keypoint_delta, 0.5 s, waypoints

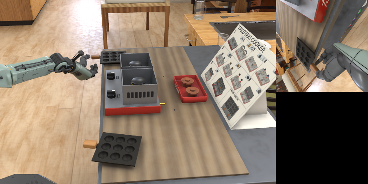R -245 693 1393, 18 -1 98, 40 91 -7, 37, tips 19 28 148, 31 84 150, 8 84 150, -14 48 80. Camera 719, 0 53 85, 100 0 0

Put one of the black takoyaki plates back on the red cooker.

R509495546500501500500501500t501501500i500500500m500500500r500500500
